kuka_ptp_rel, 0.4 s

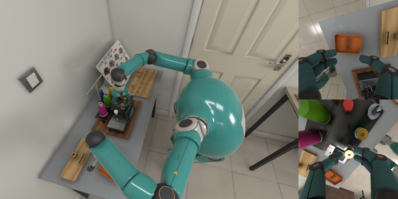R joints 125 25 -69 76 95 -98 -139, 495 91 190, 1 0 -100, -79 -62 -1, 27, tips 0 -23 146, 12 22 146, -12 22 146. L joints 85 111 -55 112 -73 86 15, 422 433 170, 1 1 -100, 98 -21 0, 50, tips 0 34 131, 12 -33 132, -12 -33 132. Torso joints 369. Base. Camera 179 618 918, 17 -64 -75, -95 -30 4

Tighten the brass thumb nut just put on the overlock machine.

R: PTP_REL {A1 -0.70, A2 -0.32, A3 1.11, A4 0.32, A5 -1.25, A6 -0.83, A7 -23.73}
R: GRIP(26.9)
L: PTP_REL {A1 -0.01, A2 -0.05, A3 -0.01, A4 -0.01, A5 -0.03, A6 0.01, A7 0.03}
L: GRIP(49.5)
